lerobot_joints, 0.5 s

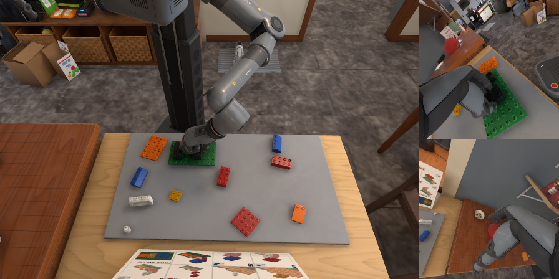R joints 97 40 -50 89 -112 102 -117, 526 43 476, 0 0 -100, 100 0 0, 96, tips 17 -13 122, 29 106 123, 6 107 125, -18 107 121. L joints -21 54 10 114 89 -72 -65, 385 380 49, 2 -3 -100, -39 92 -3, 25, tips 16 -26 123, 25 -68 125, 6 -68 124, -14 -43 56. Torso joints 753. Base. Camera 768 633 743, -51 -27 -81, -45 89 -2
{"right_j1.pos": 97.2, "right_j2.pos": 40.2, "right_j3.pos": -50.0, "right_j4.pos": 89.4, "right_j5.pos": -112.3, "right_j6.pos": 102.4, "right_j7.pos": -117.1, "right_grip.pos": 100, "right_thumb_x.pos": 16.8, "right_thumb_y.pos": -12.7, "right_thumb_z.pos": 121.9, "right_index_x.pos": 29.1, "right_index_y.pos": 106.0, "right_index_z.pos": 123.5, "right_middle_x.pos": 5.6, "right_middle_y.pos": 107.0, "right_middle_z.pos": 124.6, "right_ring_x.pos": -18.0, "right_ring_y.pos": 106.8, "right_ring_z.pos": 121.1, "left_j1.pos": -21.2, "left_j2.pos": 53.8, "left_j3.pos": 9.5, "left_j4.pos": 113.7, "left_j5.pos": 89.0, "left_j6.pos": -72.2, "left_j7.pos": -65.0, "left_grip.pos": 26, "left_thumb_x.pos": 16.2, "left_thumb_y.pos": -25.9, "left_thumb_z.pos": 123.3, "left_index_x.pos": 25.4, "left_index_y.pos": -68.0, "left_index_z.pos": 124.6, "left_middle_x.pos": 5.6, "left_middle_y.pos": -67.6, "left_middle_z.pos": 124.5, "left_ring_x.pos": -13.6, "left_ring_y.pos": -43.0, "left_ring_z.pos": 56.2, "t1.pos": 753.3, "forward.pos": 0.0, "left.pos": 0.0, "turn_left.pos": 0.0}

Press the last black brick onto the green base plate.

{"right_j1.pos": 97.2, "right_j2.pos": 40.2, "right_j3.pos": -50.0, "right_j4.pos": 89.4, "right_j5.pos": -112.3, "right_j6.pos": 102.4, "right_j7.pos": -117.1, "right_grip.pos": 100, "right_thumb_x.pos": 16.8, "right_thumb_y.pos": -12.7, "right_thumb_z.pos": 121.9, "right_index_x.pos": 29.1, "right_index_y.pos": 105.9, "right_index_z.pos": 123.5, "right_middle_x.pos": 5.6, "right_middle_y.pos": 107.0, "right_middle_z.pos": 124.6, "right_ring_x.pos": -18.0, "right_ring_y.pos": 106.8, "right_ring_z.pos": 121.1, "left_j1.pos": -21.0, "left_j2.pos": 53.4, "left_j3.pos": 8.8, "left_j4.pos": 113.1, "left_j5.pos": 88.6, "left_j6.pos": -71.8, "left_j7.pos": -65.6, "left_grip.pos": 11, "left_thumb_x.pos": 20.2, "left_thumb_y.pos": -56.1, "left_thumb_z.pos": 112.3, "left_index_x.pos": 24.4, "left_index_y.pos": -52.1, "left_index_z.pos": 119.7, "left_middle_x.pos": 5.6, "left_middle_y.pos": -51.5, "left_middle_z.pos": 118.2, "left_ring_x.pos": -13.5, "left_ring_y.pos": -43.0, "left_ring_z.pos": 56.1, "t1.pos": 753.3, "forward.pos": 0.0, "left.pos": 0.0, "turn_left.pos": 0.0}
